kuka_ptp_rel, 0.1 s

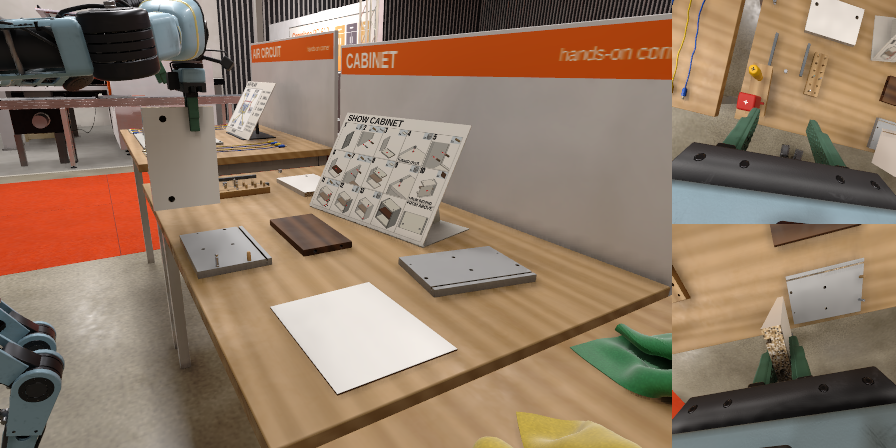R joints 117 29 -81 96 94 -100 67, 506 -121 1023, -1 1 -100, 0 -100 -1, 16. L joints 104 54 -47 110 77 -112 49, 513 321 1116, 35 2 -94, 5 -100 0, 66. Torso joints 424. Base. Camera 312 -1146 1139, 45 83 -33, 88 -48 1

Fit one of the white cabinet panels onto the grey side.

R: PTP_REL {A1 0.02, A2 0.12, A3 0.04, A4 0.24, A5 0.03, A6 -0.01, A7 0.13}
R: GRIP(0.0)
L: PTP_REL {A1 0.03, A2 0.04, A3 0.05, A4 0.19, A5 0.08, A6 -0.08, A7 0.15}
SET_base({forward 2.5, left -16.0, turn_left 0.00})
